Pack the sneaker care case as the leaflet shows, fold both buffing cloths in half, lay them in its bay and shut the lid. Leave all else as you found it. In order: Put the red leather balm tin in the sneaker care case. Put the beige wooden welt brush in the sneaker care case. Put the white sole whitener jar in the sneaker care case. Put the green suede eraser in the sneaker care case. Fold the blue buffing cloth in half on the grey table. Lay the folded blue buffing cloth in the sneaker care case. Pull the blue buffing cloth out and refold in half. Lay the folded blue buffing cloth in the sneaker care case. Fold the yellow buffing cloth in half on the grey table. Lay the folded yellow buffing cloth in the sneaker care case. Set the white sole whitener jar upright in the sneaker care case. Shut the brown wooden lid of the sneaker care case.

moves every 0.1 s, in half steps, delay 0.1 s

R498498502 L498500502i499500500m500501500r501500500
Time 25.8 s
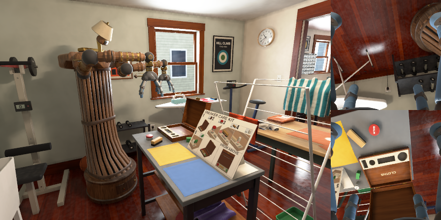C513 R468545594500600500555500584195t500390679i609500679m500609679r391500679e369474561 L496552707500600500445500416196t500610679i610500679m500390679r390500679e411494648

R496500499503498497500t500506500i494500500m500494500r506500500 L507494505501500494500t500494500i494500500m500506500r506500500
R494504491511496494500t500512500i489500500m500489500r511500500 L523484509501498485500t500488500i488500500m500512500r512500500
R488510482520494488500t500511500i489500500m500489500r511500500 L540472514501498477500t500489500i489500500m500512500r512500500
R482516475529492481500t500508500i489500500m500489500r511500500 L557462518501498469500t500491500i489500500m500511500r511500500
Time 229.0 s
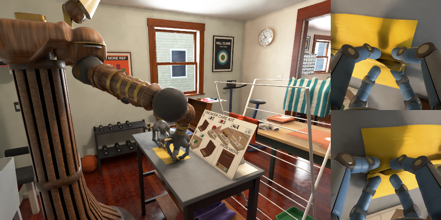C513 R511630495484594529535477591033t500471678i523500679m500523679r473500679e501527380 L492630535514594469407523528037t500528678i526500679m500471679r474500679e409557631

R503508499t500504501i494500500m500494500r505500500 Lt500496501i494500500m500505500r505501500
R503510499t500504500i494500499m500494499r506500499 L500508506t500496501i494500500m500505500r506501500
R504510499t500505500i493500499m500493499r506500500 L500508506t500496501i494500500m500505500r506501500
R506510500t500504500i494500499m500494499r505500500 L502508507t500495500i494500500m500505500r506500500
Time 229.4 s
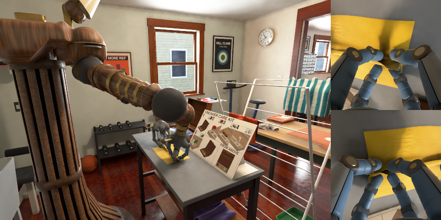C513 R511631494484594530535477591019t500477678i515500679m500516679r480501679e500527379 L491631535514594469407523528025t500522679i519500679m500478679r481500679e409558631

R506508500t500503501i495500500m500495500r505499500 L502510507t500495500i494500499m500505500r506500499
R504508499t500503501i494501500m501494500r505499500 L500508506t500495500i494500499m500506500r506500499
R503508499t500503501i493501499m501493499r505499500 L498508506t500496501i494500500m500506500r506500500
R503510499t500504500i491501500m501491500r506499499 Lt500496501i495500500m500506500
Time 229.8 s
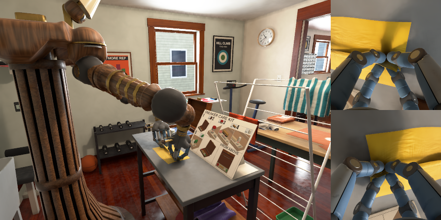C513 R512631494484594530535477591011t500482678i512499681m499513681r485501680e500527378 L491631536514594469407524528012t500515678i513500679m500483680r486499679e408558632

R503512499t500500501i493501499m501490499r507499499 L500508506t500496500i494500499m500507499r501502499
R505512498t500501499i492501496m501492496r503498498 L500510506t500494499i491500500m500509498
Rt500506497i484502492m501484492r510498494 L502512507t500500499i490500500m501510498
Rt500510495i477502488m501477488r516498490 Lt500499499i490499498m501507497r504503499
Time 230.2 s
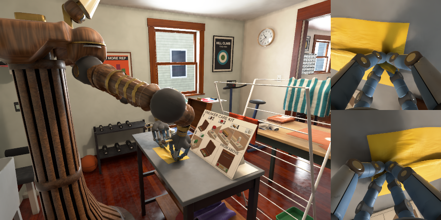C513 R512631494484594531535476591008t500484679i512498683m498511683r487502680e500527378 L491631537515594469407524528008t500512679i511501683m499485682r486497680e407558632

R505512498t500513494i472502486m502473485r521498488 Lt500494497i486499491m501514492r511503495
Ri473502485m502473485 Lt500489494i479499486m501520487r517503491
Lt500486492i475499482m501525484r521503487
Ri473503485m502472485 Li475498484m501523486
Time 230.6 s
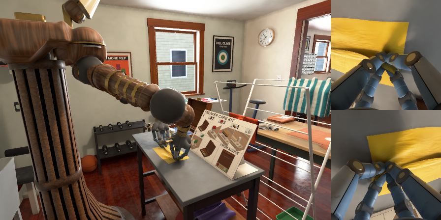C513 R513631494484594531534476591006t500485678i510497683m498511684r487503680e499527378 L491631537515594469407524528006t500512679i510502683m499486681r487496680e407558632

Lt500487493r520504488
Rt500512493
Ri472503485
hold
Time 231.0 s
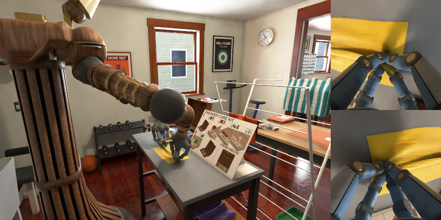C513 R513631494484594531534475591005t500485679i510497684m499510684r487503680e499527378 L491631537515594469407524528005t500511678i510502682m499487681r488496679e407558632

hold
hold
R501512496
R501508496495500496500 L503502503504500499500
R501502498493500495500 L503496503506500502500
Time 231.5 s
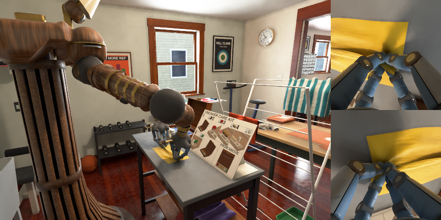C513 R512631494484594532534475591005t500486678i509497683m498510684r487503680e499527378 L491631537515594469407524528004t500511678i511502682m499487681r488496679e407558632

R502494501489500494500 L501488498508500503500
R499484502488500493500 L499478496511500504500e536474494
R496468505484500492500e535462532 L500466494515500505500t500489494i478498486m501520488r518504490e553460488
R493456508480500491500e544450544 L500456494520500509500t500493497i484498491m501515492r512504494
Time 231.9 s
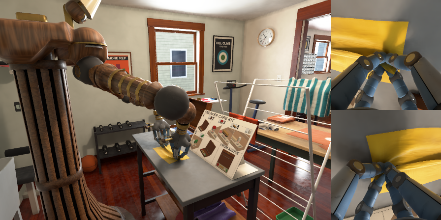C513 R513629494488596524533481592004t500486678i508497683m498510684r487502680e504522382 L492628537512596476407519530004t500511679i510502682m499487681r487496679e415552630

R493454508479500488500t500510494i476503487m502475486r520498488 L501454492520500509500t500494497i486498492m501513493r510504495
R493458508480500491500t500507496i482503491m502481490r514498492 L499458491518500509500
R494470506486500493500t500505498i485503493m502484492r511498494 L499470496514500507500
R496482505491500495500 L498482499509500505500
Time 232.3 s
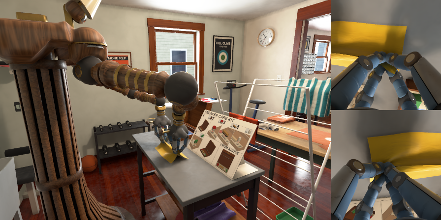C513 R512619495495599511532492594005t500485678i508497683m498510684r487502680e512513390 L492619535505599490406508532005t500511679i511502682m499487681r487496680e427544626

R495492502 L498492499504500501500
Rr512498494
Rt500506497
hold
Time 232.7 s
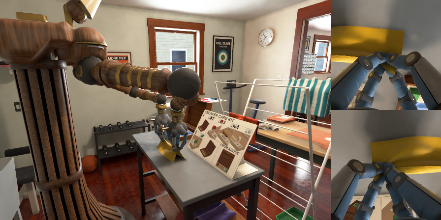C513 R512618495496600508532494594005t500485679i508497683m498510684r486502680e512512392 L493618535504600492405506532005t500511679i511502682m499487681r487496680e428543625

hold
hold
L496500501
L496502501
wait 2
R498498499
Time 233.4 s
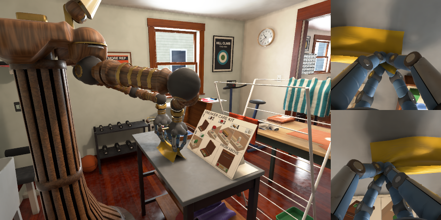C513 R512618495496600508532494594005t500485679i508497683m498510684r486502680e512512392 L492618535504600492405506532005t500511679i511502682m499487681r487496680e428543625

L497498501
R494488511 L494488511
R485470529 L487470529
R477458551 L479458552
R470458572e533492567 L470458572500502500500e457472553
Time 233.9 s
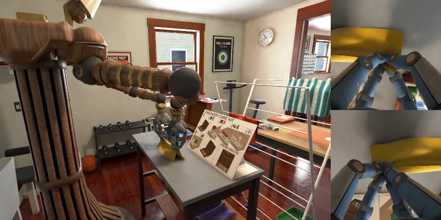C513 R511615498496600508532493594005t500485679i508497683m498510684r486502680e513512394 L492615538504600492405506532005t500511679i511502682m499487681r487496680e426542628

R461470588500502500500e539500586 L464468587t500493496i484498491r512504494e442472560
R456484597500504500500e536514598 L462484599499502502500t500492496i482498490m501515492r514504493e427480561
R455494599500504500500e532524605 L460496603499504502500t500490495i480498489m501517491r515504492e420486556
R455498599500504500500e526526610 L460500603t500492496i482498490m501515492r513504493e417486553
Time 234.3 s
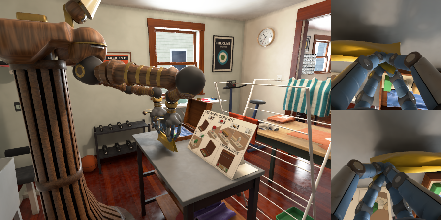C513 R502609519497600508534494594005t500485679i508497683m498510684r486502680e522513417 L483609559504600492406506533005t500512679i511502682m499487681r487496680e408536644

R455500601e521524612 L459498602502504501500t500493496i484498491m501513492r512504493e417484546
R455498601500502500500e514522614 L459498602502504501500i485498492m501513493r511504494e415484541
R455498601500504500500e508520612 L461498603500504500500i484498491e417482536
R455500601e500520611 L461500603i485498492e418482532
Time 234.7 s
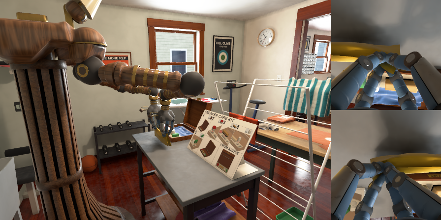C513 R493609541496600507536495593005t500485679i508497683m498510684r486502680e526517442 L475609582504600492407507536005t500512679i511502682m499487681r487496680e388532653

R468500599503504499500e496514605 L471500602501502503500t500492496i483498491m501515492r513504493
R488500598i484503492m502482491r513498493 L492500599501504503500t500491495i481498490m501516491r514504492
R518504585t500508496i482503491m502480490r515498492 L522502585t500493496i485498492m501513493r511504494
R551506563502502501500t500509495i480503490m503478489r517498491 L551504565i484498491
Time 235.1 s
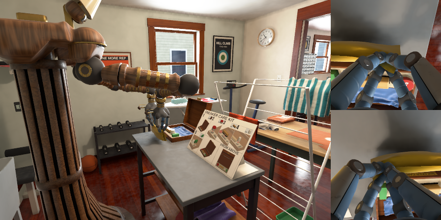C513 R487609563497600507538495592005t500485679i508497683m497510684r486502680e524520463 L471609605503600491408506539005t500512679i510502683m498487681r487496680e376529657

R575504544t500510494i478503488m503476487r519498489e497500526 L573506546t500491495i482498490m502516491r514504492e550494491
R582504532t500511493i476503487m502474486r521499488e498496518 L579504533503500499500t500493496i484498491m502514492r512504493e562494487
R580504527t500513493i474504486m502473485r522499487e496500518 L577502528t500491495i482498490m502516491r514504492e564496483
R576504525e495502519 L573502527t500490495i480498489m502517490r515504491e563498480
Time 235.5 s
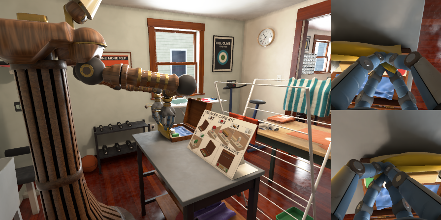C513 R501610573496600507539495592004t500485679i508496683m498509683r487501680e523520467 L484610615502600491408506539005t500512679i511502682m498487681r487496680e385528656

R572502524 L570502525t500489494i479498487m502519489r517504490e563498478
R568502523t500511494i477504488m502476487r519499489 L566502524t500488493i477498486m502521488r519504489e559500477
R565504521t500512493i475503486m502473485r521498487 L565504521t500487493i475498485m502523487r521504488e558498476
R563506521t500513493i474503486m502472485r522498487 L565506521
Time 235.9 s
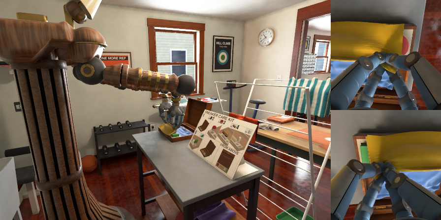C513 R518612580496600508539495592005t500485679i508497683m498510684r486502680e522520473 L502611622502600491408506539005t500511679i510502682m498487681r487496680e400527651

R561510520 L563508521
R558512521 L556512521t500487492m501522486
R554516520 L553516519
R549522518e485508541 L549520518
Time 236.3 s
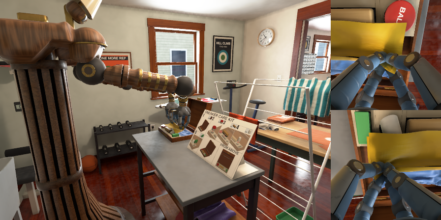C513 R532614586496600508539495592005t500485679i507497683m498509683r487501680e519522479 L515614627502600491408506539004t500511679i511502682m499488681r487496680e412528644

R544528514e484512539 L544526514
R538530512 L538530512
R531532509 L533532510
R525532507 L524532509e538510467
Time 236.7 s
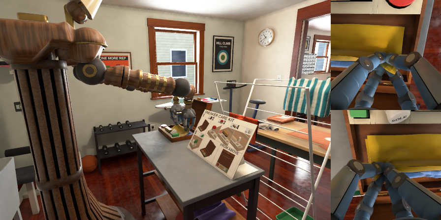C513 R542621589496600508539495592005t500485679i507497683m498509683r487501680e516525486 L525621631502600491408506539004t500511679i510502682m499487681r487496680e421531637

R513524505 L513524505
R506510500t500511494i478503488m502475487r519499489 L506508500
Rt500510494i480503489m502478488r518499490 Lt500488493i477498487m502520488r518504489
R497498497501500498500t500506497i486503493m502484492r512499494 L497496497t500492496i483498491m501514492r513504493
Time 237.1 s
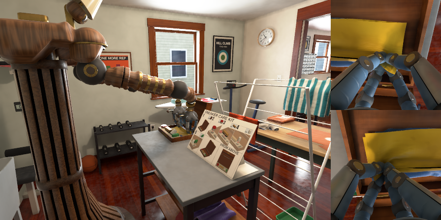C513 R545625591496600508539494592004t500485679i508497683m498509683r487501680e515527489 L528625632503600492408506539004t500511679i510502682m499487681r487496680e423531635

Lt500493496i485498492m501512493r511504494
hold
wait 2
Rt500504497i489504495m502489495r509499494 Lt500496497i489498493m502509494r507504495
Rt500495499i504504499m502503499r497499497 Lt500507499i503498497m502497497r496504498
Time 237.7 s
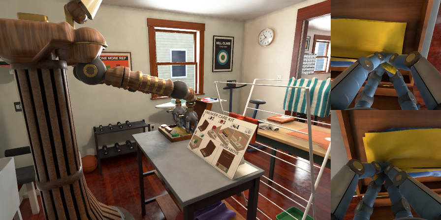C513 R545625591497600508539494592005t500484679i508496683m498509683r486500681e515527489 L528625632503600492408506539006t500512679i511502682m498487680r487497680e423531635

Rt500487499i519504497m502517497r485500498 Lt500515499i521498499m502485498r484503499
Rt500485500i521503496m502521497r483500499 Lt500516500i524498500m501481500r481503500
Ri530503498m502530498r484500501 Lt500515501i519499498m500483501r484501501
Ri515501499m500515498r492500501 Lt500508501i508500498m500491501
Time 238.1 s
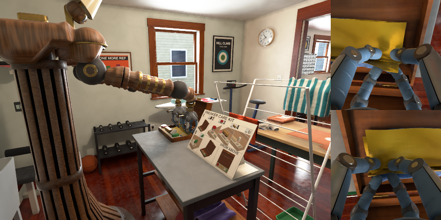C513 R545626590497600508539494592039t500469679i528500679m500528680r471500678e515527489 L528625632503600492408506539039t500529678i531500680m500471679r470500679e423531635

Ri505500499m500505498 Lm500497500r497500500
Ri498500500m500497499
R497496497i498500500
L499496497
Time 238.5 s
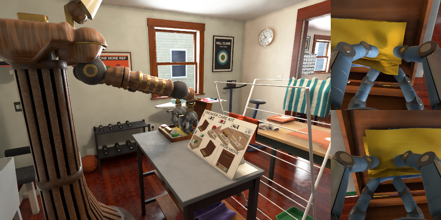C513 R545625590497600508539494592046t500468679i533500679m500533679r468500679e515527488 L528625632503600492408506539045t500533679i532500679m500468679r468500679e423531635

R499494497
R499494497 L499494497
R499492497 L497492497
R497490497 L497488497
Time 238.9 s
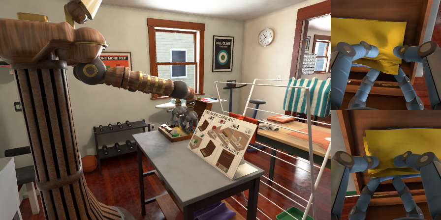C513 R545625591497600508539494592045t500468679i533500679m500532679r468500679e515527488 L528624632503600492408506539045t500533679i532500679m500468679r468500679e423531636

R497486497 L497486497
R497484497 L497484497
R497480497 L497480497
R497474497 L497474497
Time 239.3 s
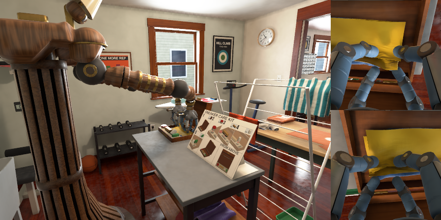C513 R544621590497600508539494592045t500468679i533500679m500532679r468500679e516525487 L528621632503600492408506539045t500533679i532500679m500468679r468500679e422530637

R493462495 L493464495
R488450493e508474496 L486450493
R478442490e511468493 L477440492
R469438486498500499500e510470489 L469438493
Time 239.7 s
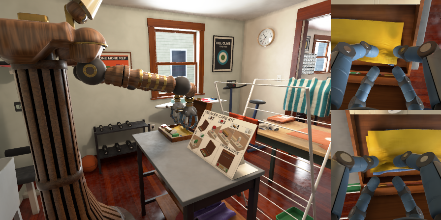C513 R542612590497600508539494592045t500468679i533500679m500532679r468500679e519519484 L525611631504600492408506539045t500533679i532500679m500468679r468500679e418525641

R456448486496500499500e507476492 L457448495501500503500
R445462486494500500500e503480497 L447460500505500504500
R439474486494500500500e501486503 L439474503507500505500e465482526
R437482486492500497500e500490506 L436484506508500503500e461484526
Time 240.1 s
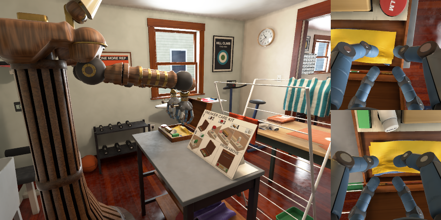C513 R531603587499600505540496592045t500468679i533500679m500532679r468500679e521514480 L514603631502600496408503539045t500533679i532500679m500468679r468500679e409520648

R441488487492500497500e498492512 L442488507506500502500
R449490488494498500500e497494514 L450490503505500504500
R469492491496498501500 L468492501
R488496493
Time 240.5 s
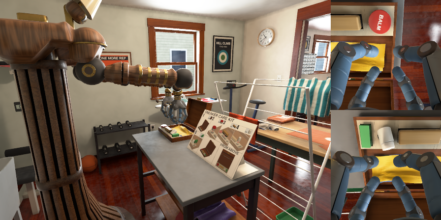C513 R521601585500600501539499592045t500468679i533500679m500532679r468500679e521512481 L504601633501600500408501539045t500533679i532500679m500468679r468500679e402518652

L499498497
hold
hold
hold
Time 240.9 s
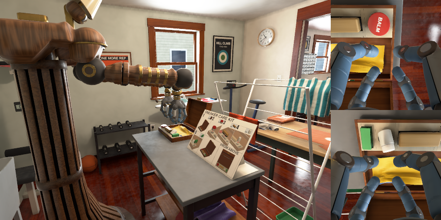C513 R520601584500600500539500592045t500468679i533500679m500532679r468500679e521511481 L504601633500600500408500539045t500533679i532500679m500468679r468500679e401518652

hold
R499496496 L499494496
hold
hold
hold
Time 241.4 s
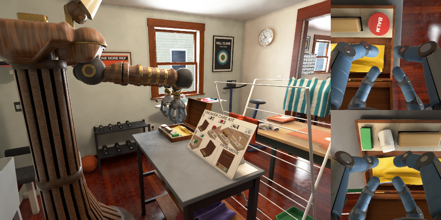C513 R520601584500600500539500592045t500468679i533500679m500532679r468500679e521511481 L504600633500600500408500539045t500533679i532500679m500468679r468500679e401518652

hold
Rt500496498i503500499m500497500r503500500
Rt500489503i508500502
Rt500489503m500497500r503500500
Rt500489503i508500502m500497500r503500500
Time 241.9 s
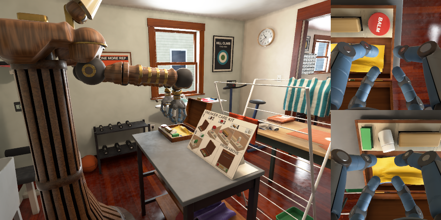C513 R520601584500600500539500592052t500458681i539500680m500530679r471500679e521511481 L504600633500600500408500539045t500533679i532500679m500468679r468500679e401518652

Rt500488502i508500502m500497500r503500500
Rt500488502i508500502m500496500r504500500
Rt500488502i508500502
Rt500488501i508500502
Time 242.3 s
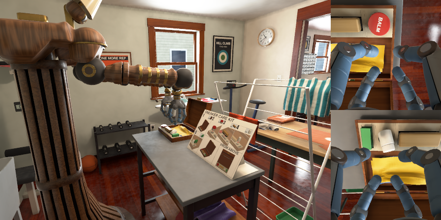C513 R520601584500600500539500592062t500444683i548500682m500526679r474500679e521511481 L504600633500600500408500539045t500533679i532500679m500468679r468500679e401518652

Rt500488501i508500502
Rt500488500i508500501
Rt500488500i508500501
Rt500488500i508500501
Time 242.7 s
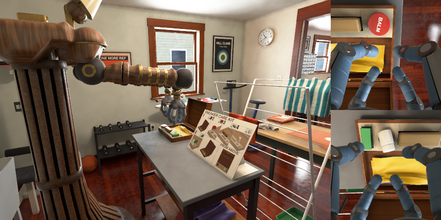C513 R520601584500600500539500592077t500429684i557500684m500525679r475500679e521511481 L504600633500600500408500539045t500533679i532500679m500468679r468500679e401518652

Rt500488499i508500501
Rt500488499i508500501
Rt500488498i507500500
R499498496t500488498i506500500
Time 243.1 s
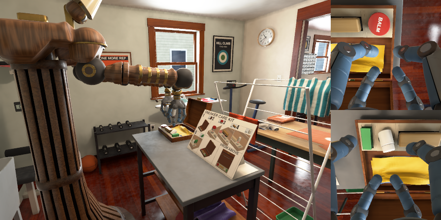C513 R520601584500600500539500592092t500413683i567500685m500525679r475500679e521511481 L504600633500600500408500539045t500533679i532500679m500468679r468500679e401518652

Rt500489497i505500499
Rt500489497i505500499
Rt500491497i505500499
Ri506500499
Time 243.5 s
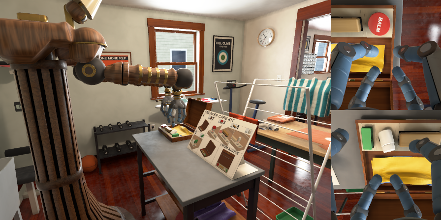C513 R521601584500600500539500592105t500401680i572500685m500525679r475500679e521511481 L504600633500600500408500539045t500533679i532500679m500468679r468500679e401518652

R498502499499498502500i506500499 L496496499
R500506500497494508500i506500499 L493494502
R499508502494488511500i506500499 L489494507
R499510504494486511500i506500499 L486494508
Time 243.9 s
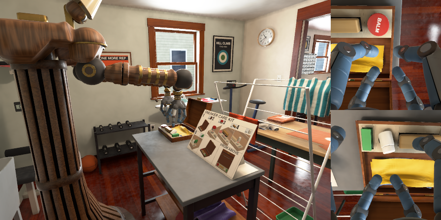C513 R521602584496600498536503593108t500397678i579500684m500525679r475500679e520512482 L503600633500600500408500539045t500533679i532500679m500468679r468500679e400518653

R499512504494486511500i506500499 L486492508
R499512502493488512500i506500499 L486492508
R499514502493488512500i506500499 L486492508
R499516504494486511500i505500499 L486492508
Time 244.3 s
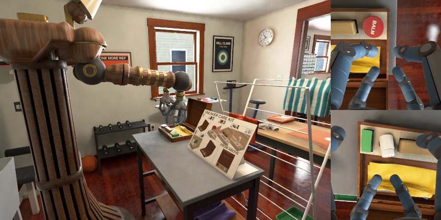C513 R520605585487599491524512596108t500397678i587500682m500525679r475500679e517516489 L499599636500600500408500539045t500533679i532500679m500468679r468500679e396517654

R499516502495488509500i505500499 L486492508
R497520501495488509500i505500498 L487492506
R496526501495490509500i505500498 L487492506
R494532500498494506500i505500498e481516534 L488494509
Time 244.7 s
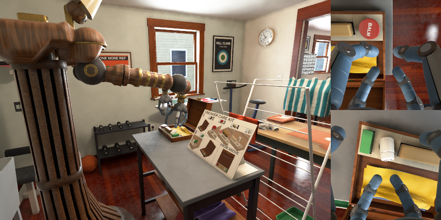C513 R520610586480597485514518597108t500397678i592500680m500525679r475500679e513520496 L497597638500600500408500539045t500533679i532500679m500468679r468500679e394517656

R494536498499498502500i505500498e484518520 L489494507
R495534496e486522514 L490494503
R496524494500500500500 L494496500
Ri501500500
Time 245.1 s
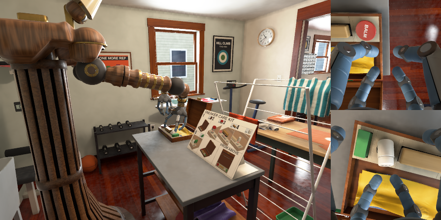C513 R519617586479596484512519597108t500397678i597500679m500525679r475500679e512523498 L495597640500600500408500539045t500533679i532500679m500468679r468500679e392516656

R499500497
hold
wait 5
R498500495
R498504495
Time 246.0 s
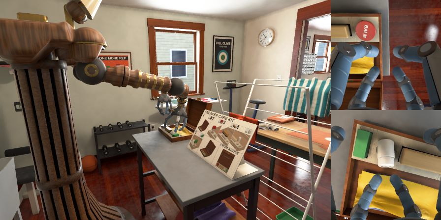C513 R519618586479597484512519598108t500397678i598500679m500525679r475500679e511524497 L495597640500600500408500539045t500533679i532500679m500468679r468500679e392516656

R496508494
R495510496
R496510494
R494508494
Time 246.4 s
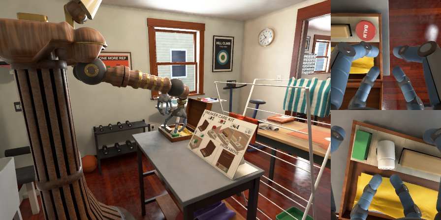C513 R518620586479597484512519597108t500397678i598500679m500525679r475500679e511525497 L495597640500600500408500539045t500533679i532500679m500468679r468500679e392516656

R494506494
R494504494
R493504491
R491502490
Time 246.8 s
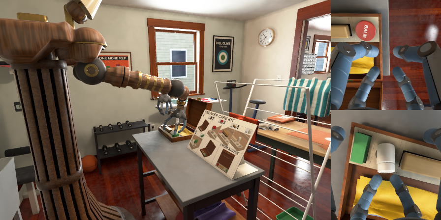C513 R517622585479597484512518598108t500397678i598500679m500525679r475500679e511526496 L495597640500600500408500539045t500533679i532500679m500468679r468500679e392516656

R491498490
R491496490
R493496491
R493494491
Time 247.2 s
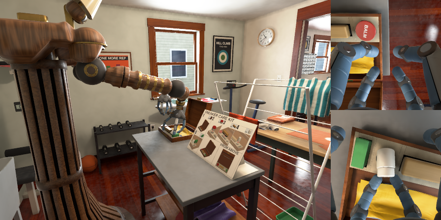C513 R515622583479597484512518598108t500397678i597500679m500525679r475500679e512526494 L495597640500600500408500539045t500533679i532500679m500468679r468500679e392516656

R493490491
R495490492
R495490492
R495488492
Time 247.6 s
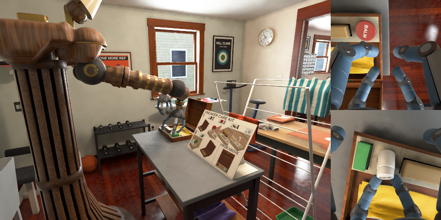C513 R514620582479597484512518598108t500397678i598500679m500525679r475500679e514526492 L495597640500600500408500539045t500533679i532500679m500468679r468500679e392516656

R495488492
R496492492
hold
hold
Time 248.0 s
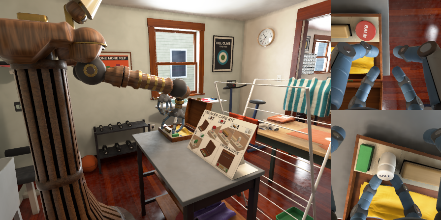C513 R513619581479597484512518598108t500397678i598500679m500525679r475500679e514525491 L495597640500600500408500539045t500533679i532500679m500468679r468500679e392516656

R499498497
hold
R497496497500502500500
R498496495499508502500e497500508
R498496495496512505500e494498511
